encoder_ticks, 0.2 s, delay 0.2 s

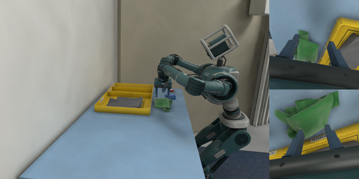R joints 107 19 -90 101 -72 92 -91, 396 -19 140, -1 0 -100, 12 99 0, 47. L joints 107 54 -91 113 112 -84 -30, 404 160 145, 0 -27 -96, 100 -1 1, 64. Torso joints 265. Base. Camera 389 1539 555, 14 -95 -26, -99 -15 2
3270,2267,1022,3193,1226,3100,1007,47,3267,2658,1018,3338,3324,1092,1712,64,265,0,0,2048

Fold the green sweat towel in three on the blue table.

3223,2215,986,3121,1174,3060,1010,43,3242,2707,1022,3354,3329,1116,1676,47,265,0,0,2048
